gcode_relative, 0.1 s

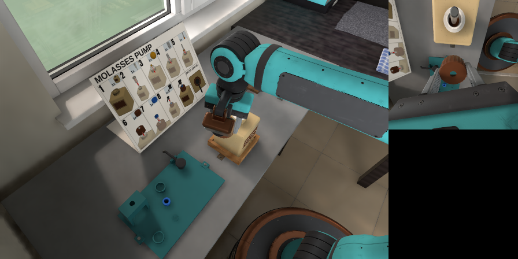R 485 78 207, 0 0 -100, -87 -49 0, 56. Camera 217 403 725, 47 -38 -79, -63 -78 0

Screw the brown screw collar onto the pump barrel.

G91 G1 X1.9 Y-8.6 Z9.0 A0.0 B0.2 C6.8 S46.3
